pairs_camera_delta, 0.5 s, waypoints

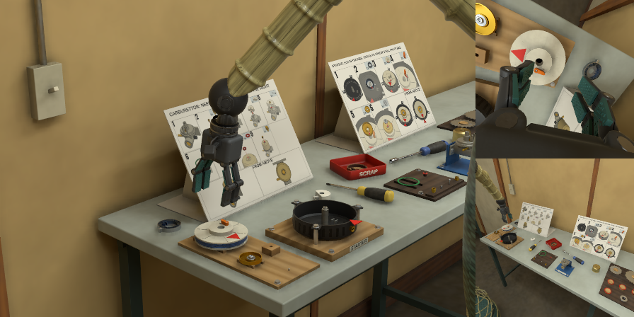R -52 75 1826, -14 91 40, -78 -35 53, 75. Camera 809, -1 -94 -34

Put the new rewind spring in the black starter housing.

position x=-99 y=+12 z=+61 rotation rx=-4.1 ry=+2.5 rz=-6.7
